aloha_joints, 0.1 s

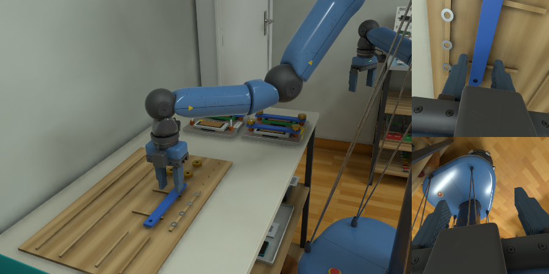R joints 16 -29 137 0 -108 -1, 243 -262 81, 0 0 -100, -26 -97 0, 94. L joints 64 30 67 0 -96 48, 314 693 57, 0 0 -100, 93 37 0, 37. Torso joints 713. Base. Camera -324 1152 567, 66 -61 -44, -70 -71 -6
[1.115, 0.519, 1.166, 0.000, -1.682, 0.840, 0.39, 0.276, -0.507, 2.390, 0.001, -1.884, -0.015, 1.00, 0.713, 0.000, 0.000, 0.000]

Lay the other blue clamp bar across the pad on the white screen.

[1.114, 0.518, 1.161, -0.001, -1.675, 0.840, 0.39, 0.276, -0.507, 2.389, 0.001, -1.884, -0.016, 1.00, 0.713, 0.000, 0.000, 0.000]
